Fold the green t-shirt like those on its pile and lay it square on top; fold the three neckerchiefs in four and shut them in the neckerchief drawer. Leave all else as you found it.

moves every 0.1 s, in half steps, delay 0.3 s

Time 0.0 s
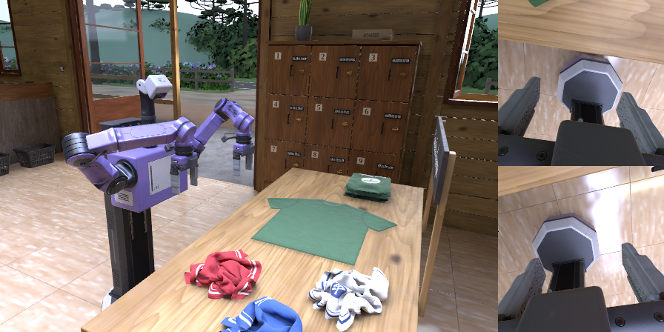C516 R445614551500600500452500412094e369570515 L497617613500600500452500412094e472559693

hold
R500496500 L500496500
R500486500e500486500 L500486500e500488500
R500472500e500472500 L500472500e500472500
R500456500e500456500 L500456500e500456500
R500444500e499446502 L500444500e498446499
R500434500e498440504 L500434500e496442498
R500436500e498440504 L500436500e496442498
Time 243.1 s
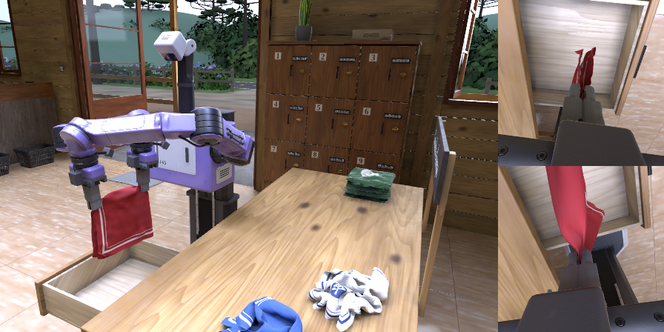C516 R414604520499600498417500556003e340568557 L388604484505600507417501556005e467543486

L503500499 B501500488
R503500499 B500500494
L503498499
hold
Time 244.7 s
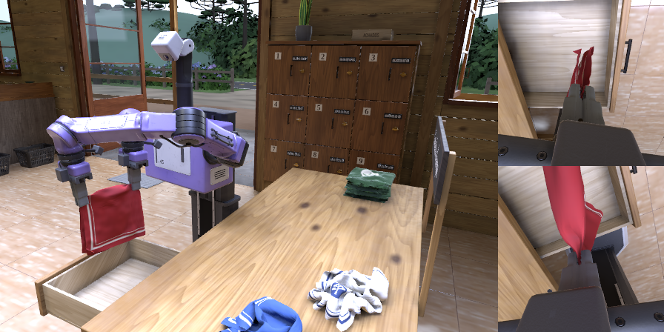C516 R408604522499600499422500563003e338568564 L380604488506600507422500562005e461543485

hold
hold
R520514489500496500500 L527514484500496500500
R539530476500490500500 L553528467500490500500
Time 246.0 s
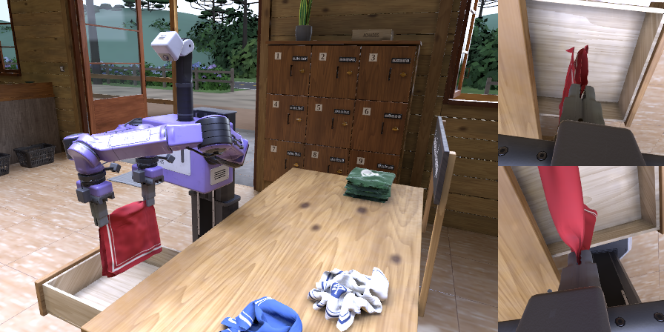C516 R424616512499600499414499551003e354579552 L401616475504600507414500552005e483548476

R538556480495494491500e532558497 L547556475497494492500
R528560487494498489500e516566508 L532560484494498489500
R523562489494500489500e512566512 L523562489494500489500
R523562489494500489500e511564514 L523562489494500489500
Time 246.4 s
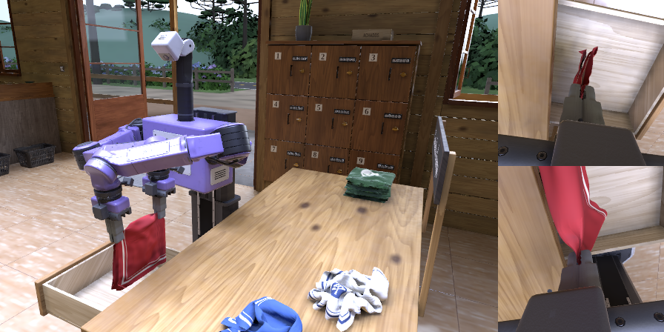C516 R433624506499600498411500545003e363587549 L414624467505600507411501545005e492552475

R525562489494500489500e512564517 L525562489494500489500
R525562489494500489500 L525562489494500489500
R522560490494500489500 L524560491493500490500
R517550492 L517548492
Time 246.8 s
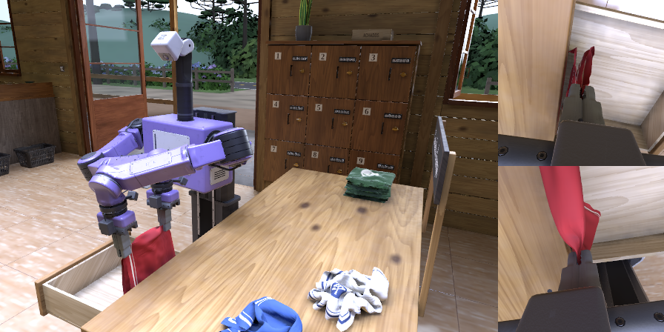C516 R437633504505600496411506545003e364595550 L417633465511599505411507544005e491555474

R509538495 L511538496497500497500
R505530498e504524511 L503528497
R500524500498500499500 L500524500
R483518508499500497500 L483520508499500497500
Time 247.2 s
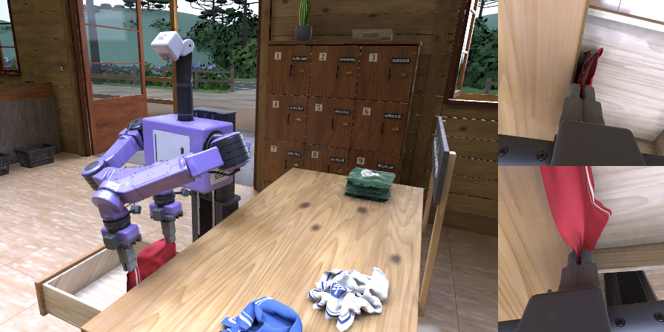C516 R440643503511599493411513544003e366603553 L421643463516599502411514544005e490558473

R466514517497500497500 L466514517e459508499
R452510524498500495500 L450510523498500495500e445506501
R444510527498500495500 L444508527498500495500e437504504
R445514528498500495500 L444514527496500494500e431508506
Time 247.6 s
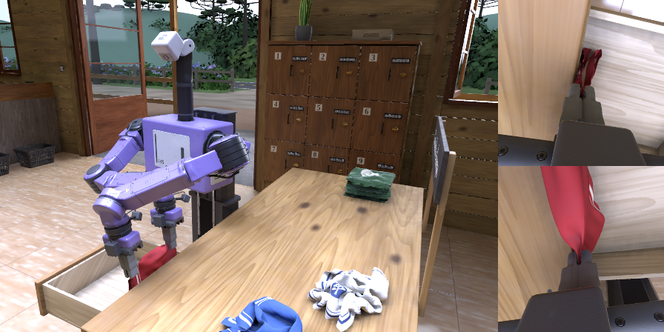C516 R440647503512599492411514544003e364607555 L421647464517599501411515544005e486559473

R448520527498500495500 L446520526e433514507
R449526525498500495500 L449526525495500496500
R449528525498500495500e454530552 L449530525498500495500
R452534524498500495500e460530554 L452534524498500495500
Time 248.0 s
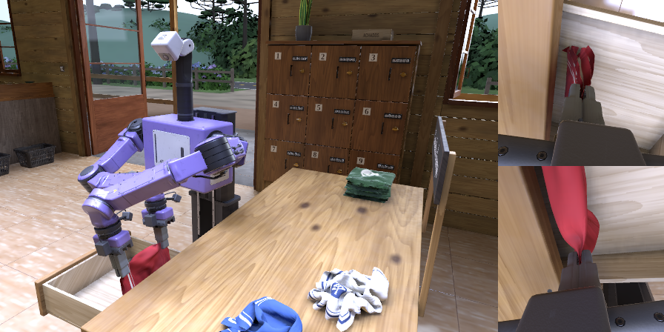C516 R432649507514599491412517544003e358610560 L413649467520598500412518544005e478560473

R454538523498500495500e466532555 L456538524498500495500
R458542520498500495500 L460540521497500497500
R460542519498500495500 L460544519495500496500
R460542519496500494500 L460544519495500496500
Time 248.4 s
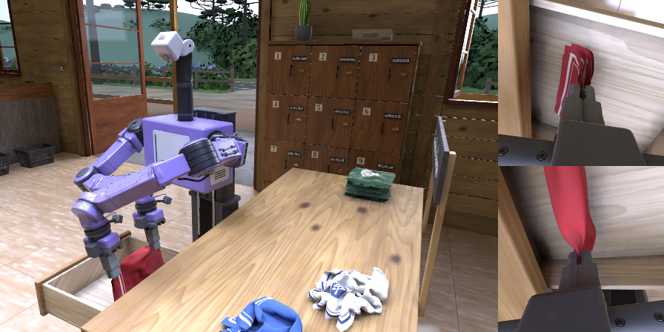C516 R424653511518598489412520543003e350614568 L405653471523597499412521543005e467563475

R460542519 L460544519496500494500
R460546519498500495500e479524556 L460544519
R463548518497500497500e483524556 L463546518497500497500
R464550516497500497500e484522554 L466550517499500497500
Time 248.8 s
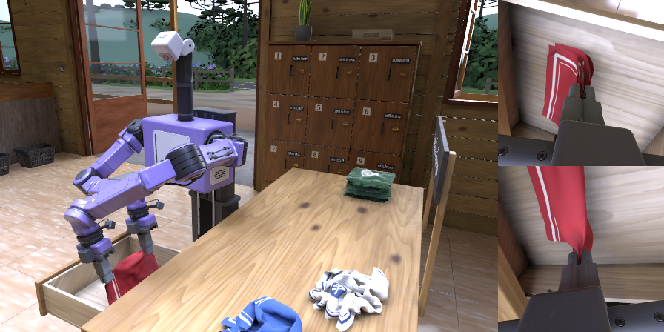C516 R418660514520597488413524543003e345618577 L398660474526597497413525543005e458567478

R466550517497500497500e486518551 L466552517499500497500
R464552516e486516551 L464552516499500497500
R464550516499500497500 L464550516497500497500
R468546516 L468544516
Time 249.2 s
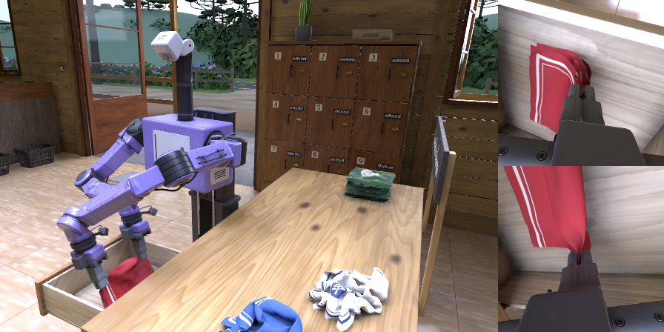C516 R412668517523596486414527543003e342622586 L392668478528596496414528542005e449573482

R474538514 L474538514
R476534513 L477534511499502502500
R477532511 L478532510501502503500
R477532511 L477532511e487536523
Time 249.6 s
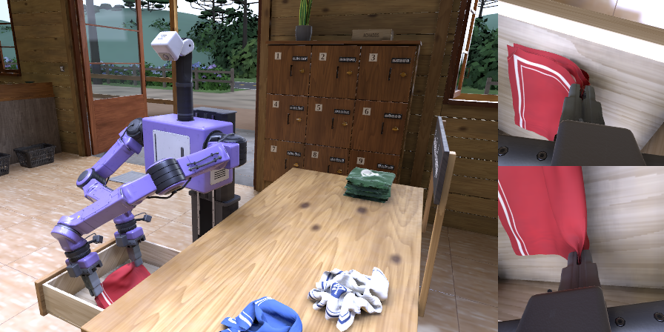C516 R405677520525596486414528542003e340624594 L386677481531595495414530542005e441583489

R478530510501500503500 L477530511501500503500
R481524509 L480526511501500503500
R483518508e499506513 L483520508500500504500
R486516507501502503500e499506511 L486516507
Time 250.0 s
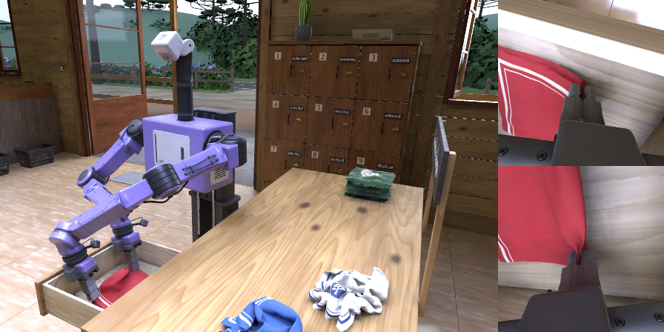C516 R402682522524596486414528542003e338624597 L382682482530595495414529543005e438588493

R486514507e500504509 L488512508500500504500
R491510505501500503500e500502504 L491508505501500503500
hold
hold
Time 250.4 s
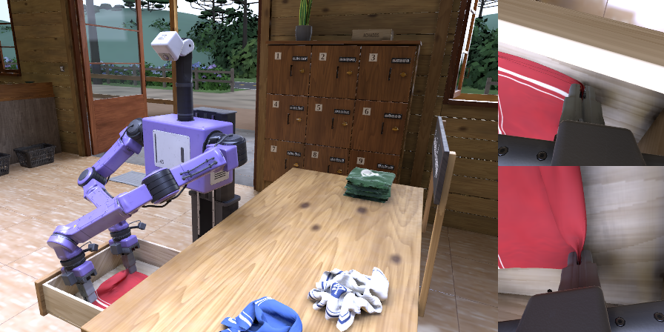C516 R399685523523596486414527543003e338625599 L380686484528596496414527543005e436591496

hold
hold
hold
L498502499
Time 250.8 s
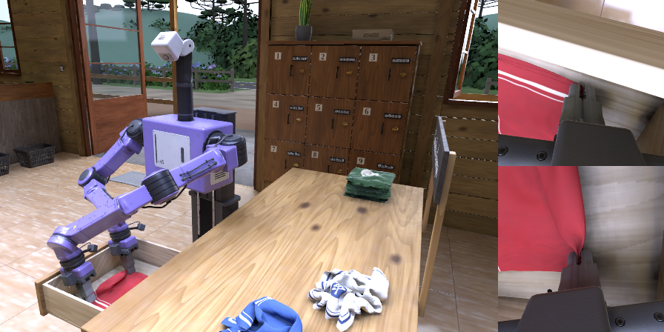C516 R398686524522597487413526543003e338625600 L379686484527596496414526543005e436592496

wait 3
R497500501501500503510 L497500503501500503500
R492500503504500506515 L494500504502500505513
R491500505503500508500 L491498505503500508500
R489498504505500509509 L489498504505500509513
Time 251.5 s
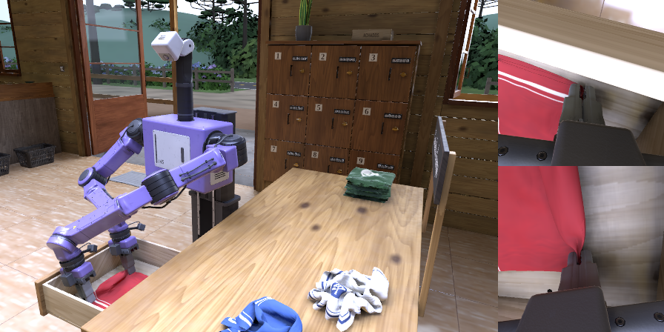C516 R398686524522597487413526543003e338625600 L379686484527596496414526543005e436592496

R489496506505500509500 L489496504505500509500
R487494505505500509509 L487496505507500510510
R486494507506500511500 L486494507506500511500
R486492507506500511500 L483492508506500511500
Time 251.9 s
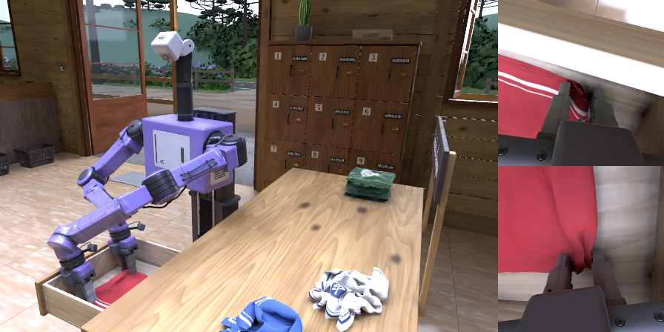C516 R396686524518598489412521543027e338624598 L377686485523597498412521543026e437591495

R485488509505500509500 L483488508504500511500
R483484508503500508504 L483482508503500508504
R482480510504500506500e492492503 L482480510504500506500
R482476510504500506500 L482476510504500506500
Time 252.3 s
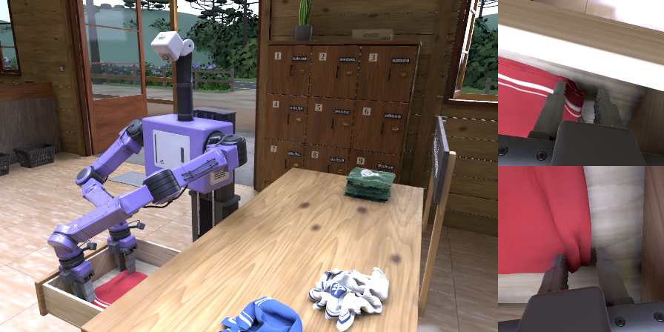C516 R394685525512599492411515544036e337623597 L375685486518598501411516544036e438590494

R486468507504500506500 L486468507
R489460504502500505500 L489460504502500505500
R495454502502500505500 L494454504502500505500
R497448501504500506500e492482483 L499448502504500506500e520468476
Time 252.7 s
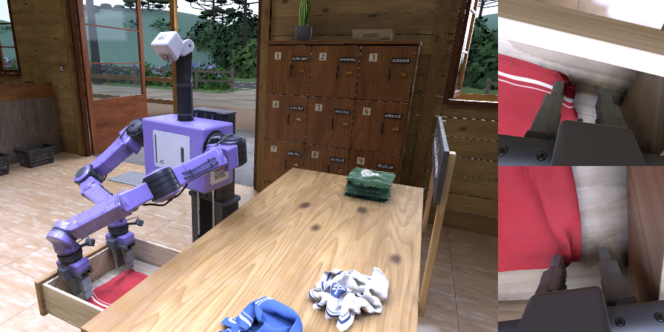C516 R392682527509599494411511544040e336622597 L372682487514599503411511544040e438589493

R513430495504500506500e496478465 L511430494504500506500e536452464
R528410487504500506500e501470445 L526410486504500506500e552436454
R540394481502500505500e505456427 L540394481502500505500e564424452
R545388479504500506500e507444417 L547386480502500505500e569422455
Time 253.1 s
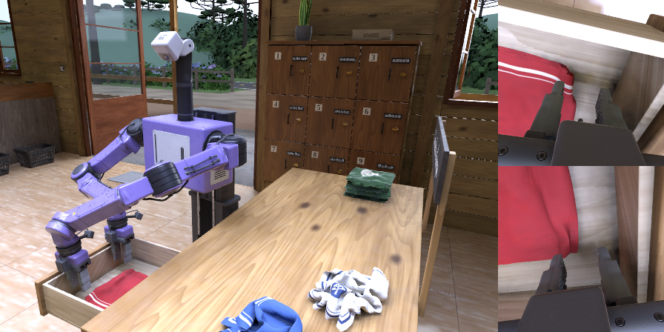C516 R391674527506600495411508544040e334618595 L371675488511599504411508544040e440584490

R547384480504500506500e511434413 L547382480503500503500e572424463
R547384480504500506500e514424412 L547382480505500504500e571428469
R547384480502500505500e518416414 L547382480505500504500e572432473
R544390481502500505500e521412421 L545390479e570438482
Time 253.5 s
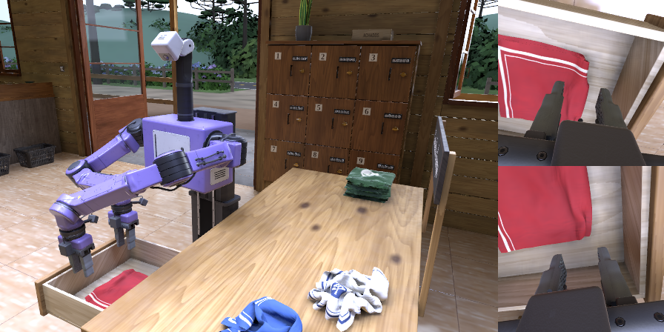C516 R398655524502600497411504545040e334610582 L378656484507600505410504544040e452570481

R533420486e519434445 L533420485503500503500
R519456493 L519454491
R505484498502500501500
hold
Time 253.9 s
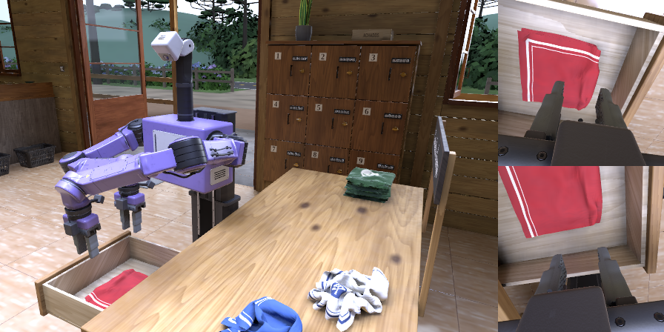C516 R404639521500600498411501545040e336600572 L384640481504600507410501544040e461561478

R500500500
hold
B500500501
B501500506
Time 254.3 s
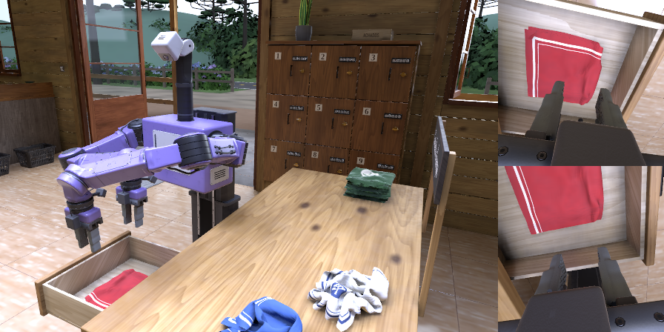C516 R405636520499600499411500545040e338595568 L385636481504600508410500544040e464558477

B502500513
B503500521
R501500498 B504500528
L503500499 B505500535
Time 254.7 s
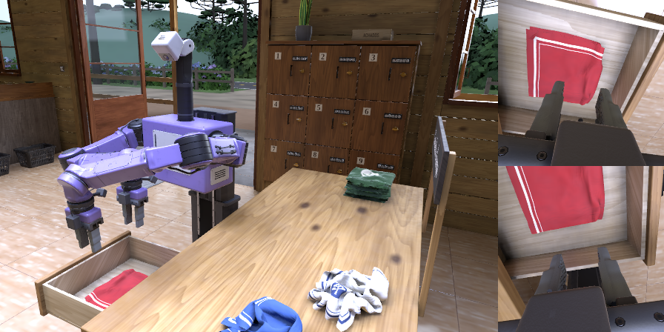C516 R406636519499600499410500543040e338595566 L387636480504600508410500543040e466558477

B505500541
B506500547
R503500499 B507500553
B508500558
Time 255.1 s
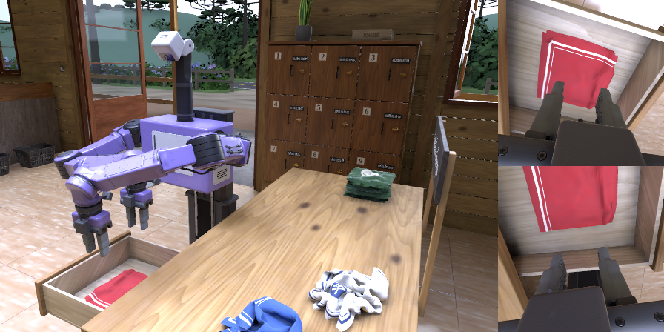C516 R413636514499600499406500534040e340595553 L398636472503600508406500534040e476558478

B509501563
L503500499 B510501568
R500500500500498500500 B510501572
B510501575
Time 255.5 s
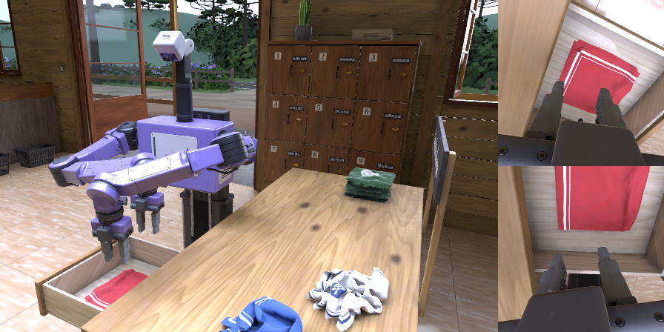C516 R423636507499600498402500520040e345595539 L414636464502600509402500520040e489558480

B511501579
B511501582
B512501584
R502500501 B512501585
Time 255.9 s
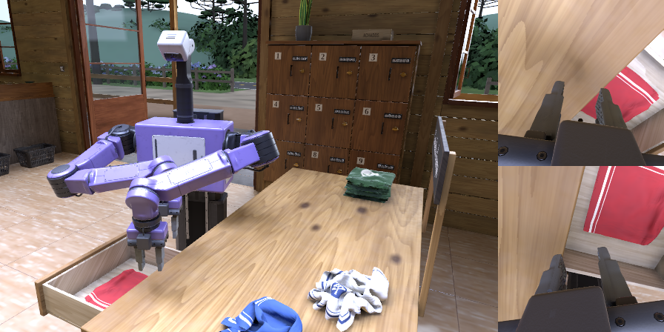C516 R443636499500600498400500495040e361595508 L445636455500600509400500495040e516558490

B512501586
B512501586
B512501586
B511501585
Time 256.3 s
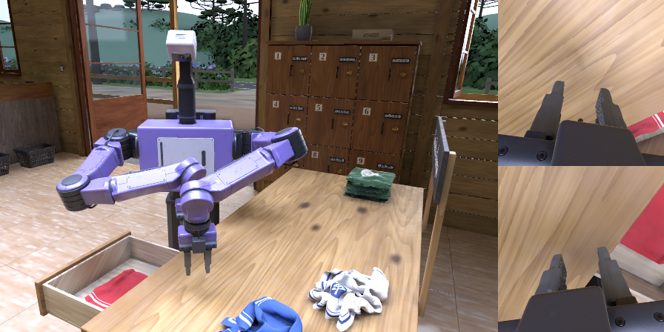C516 R465636496500600498405500470040e383595484 L478636454497600508404500471040e537558506

B511501584
B511501582
B511501579
B511501576
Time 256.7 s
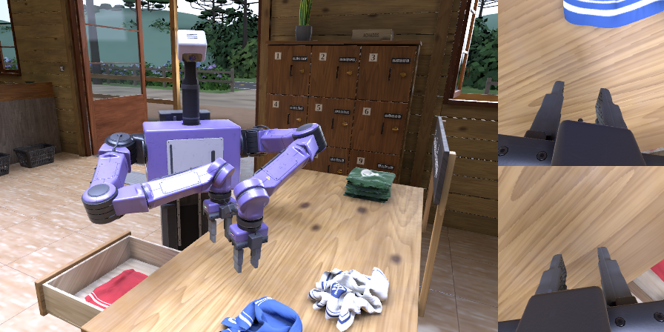C516 R486636499501600499415500447040e410595467 L509636462495600508415500448040e554558527

B510501573
B509501569
B509501564
B508501558
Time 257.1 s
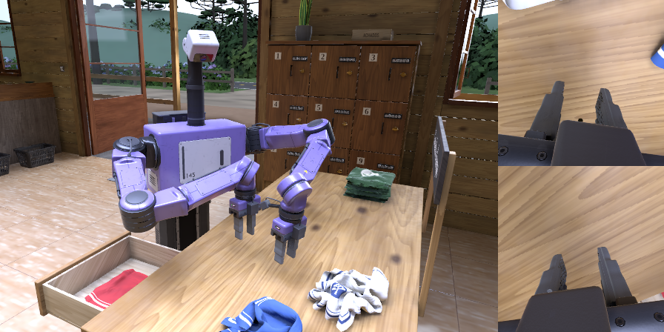C516 R503636505501600499428500431040e431595459 L533636473494600506427500431040e562558543

L498500499 B507501553
R498498499 B506501547
R498498499 B506501541
B505501535
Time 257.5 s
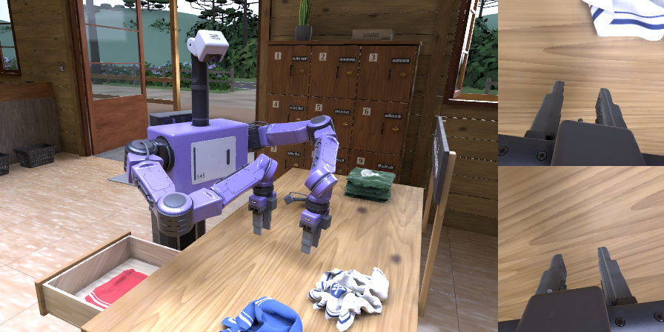C516 R518636515501600499443500418040e460595455 L554636489493600505443500418040e569558566

B504501528
R498500499 B503501521
L498500499 B502500514
R498500499500502500500 L497500497 B501500508
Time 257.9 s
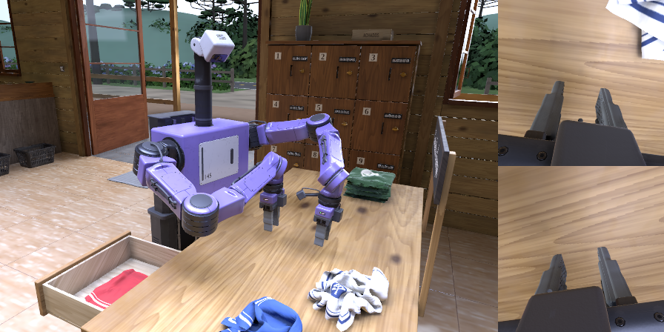C516 R524636520501600499451500413040e472595455 L562636498492600504451500413040e570558575

hold
hold
hold
hold
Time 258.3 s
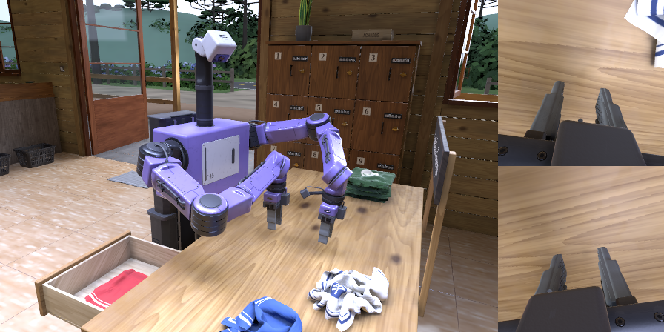C516 R526636522501600499454500411040e477595455 L565636501492600504454500411040e570559580

R505492465497504497500 L503498499497510497500
R510484430496506494500 L508496497494520493500
R515478399495510491500e447492453 L511494494492528490500
R515476390495510491500e442494454 L510494492492530490500
R517478387493512490500e440496457 L510494492492530490500
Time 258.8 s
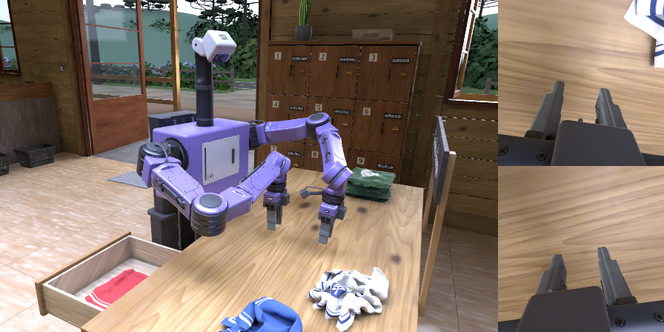C516 R526636521501600499454499411040e477594455 L565636501493600504453500412040e570559580

R519476388493512490500e444494463 L511494494492530490500
R519476388493512490500e443492465 L511494494492530490500
R519476388493512490500e444494468 L511494494492530490500
R517476387493512490500e448498474 L510494493492532490500
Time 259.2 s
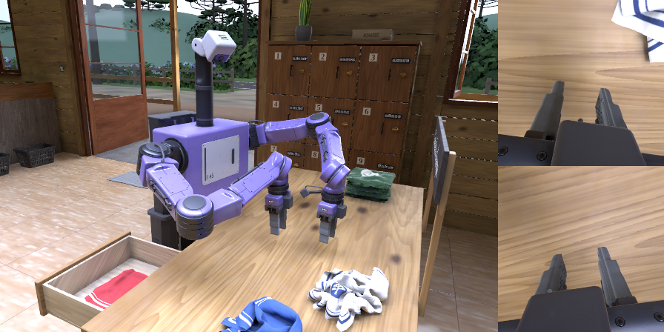C516 R529632502507600495448500415040e466593446 L567635500499600499438499421040e571559582

R518476385492510490500 L511494494490532489500
R524482381492506490500 L512496492487534490500
R531488375491502487500e458512487 L512498492485534489500
R536492369490498484500e460518491 L513500491484536491500
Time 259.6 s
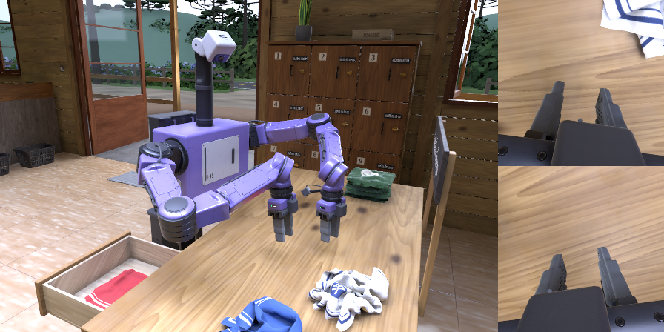C516 R531628486511599492443500418040e459592442 L569634499504600495427499431040e571559583

R538494365488496483500e465524495 L511500490484536491500
R538494364488496483500e470522497 L511500490484536492500
R538494364488496483500e478518499 L511500490484536492500
R538494364488496483500 L511498490482536492500
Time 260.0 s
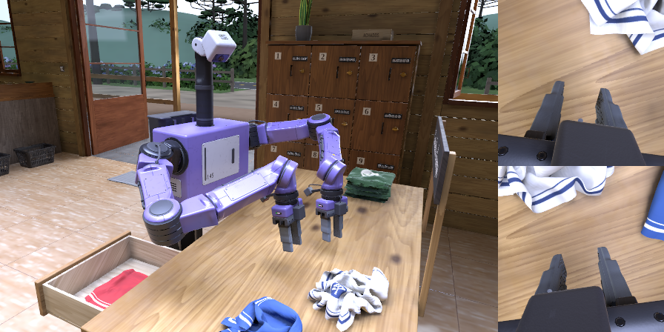C516 R536626467518598487441500419040e452593440 L571634498508599486415499447040e573560587

R537494372489496486500e485492493 L510500492484536492500
R527496407492496490500e490486493 L507498494488526492500
hold
L501500498
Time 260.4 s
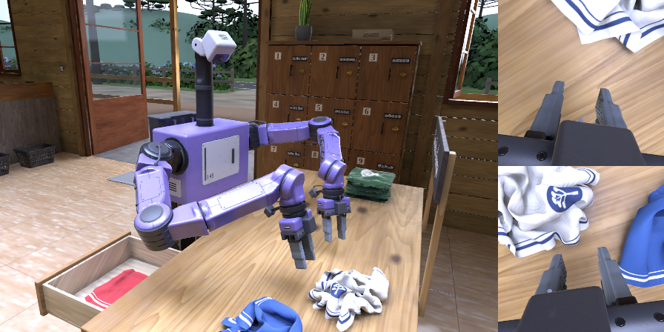C516 R541625445526595482443500418040e448596439 L572634496508597476406499465040e574564592

hold
hold
hold
hold
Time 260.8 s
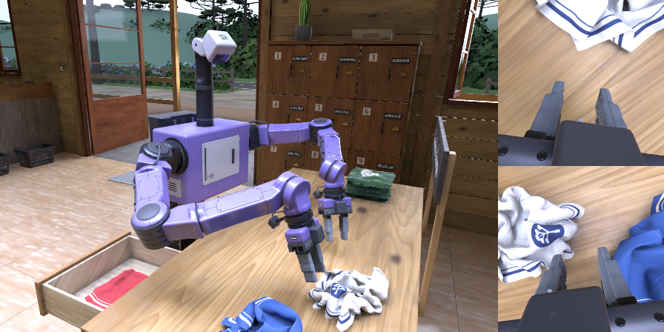C516 R544624433531593479445500417040e447595439 L573634495508595470403500476040e575565594

hold
hold
R501500503
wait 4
R479496502501490503500 L492500488505488504500e497502479
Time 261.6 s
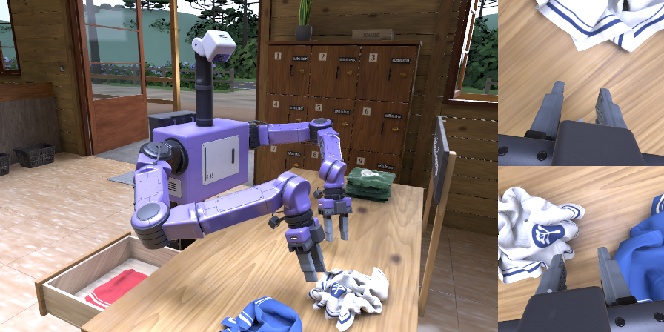C516 R545624433531593479445500417040e447594439 L573634495508595470403501476040e575565594

R461492504502480505500 L483502475510476507497
R445490505501472507500 L477504463514464508500
R438488505503470508497 L474504457516460509500
R438488507503470508500 L474502457516460509500
R439488509505470509500 L475502460516460509500
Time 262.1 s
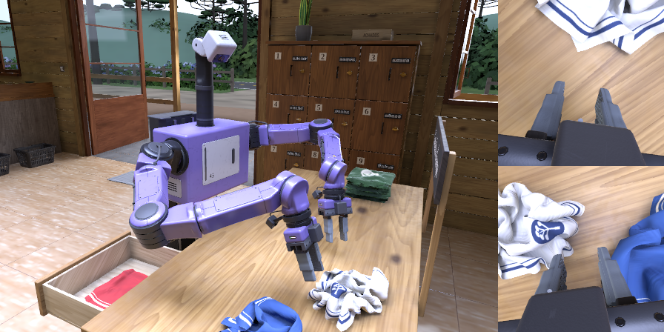C516 R543624434531593481448499414040e445594438 L573634494508596472404499471037e574565591

R439488509505470509500 L476502461516460509500e468496421
R438488507505468509500 L475504460516460509496e465502422
R438488507503468508500e445476495 L474504457516458509500
R440490506503470508500 L475504460516462509500
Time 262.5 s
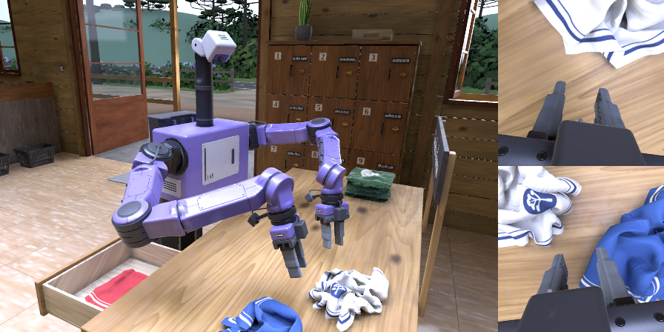C516 R531622435529595488465499406037e433591436 L568635487508598484415498448037e569562576

R455492506501480507500 L480502471510472507500
hold
R492498503501496503500
hold
